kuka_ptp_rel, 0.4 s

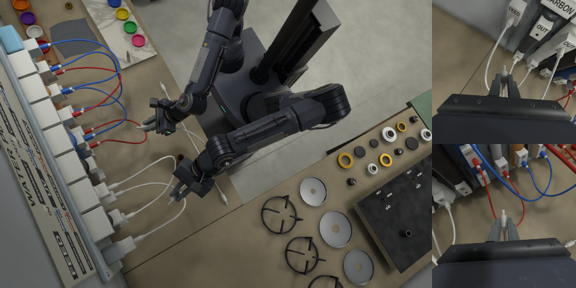R joints -58 46 -20 89 -47 50 96, 524 46 1034, 59 -22 -78, -41 -91 -6, 14. L joints -11 10 -11 97 -39 39 43, 554 312 1132, 61 15 -78, 40 -91 13, 14. Torso joints 521. Base. Camera 661 384 2087, -29 -16 -94, -86 48 18

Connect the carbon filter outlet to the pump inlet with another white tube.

R: PTP_REL {A1 8.97, A2 8.19, A3 4.47, A4 -9.04, A5 -2.07, A6 -11.73, A7 -12.39}
R: GRIP(0.0)
L: PTP_REL {A1 9.41, A2 6.27, A3 7.05, A4 -9.43, A5 17.66, A6 -1.48, A7 -27.02}
L: GRIP(0.0)
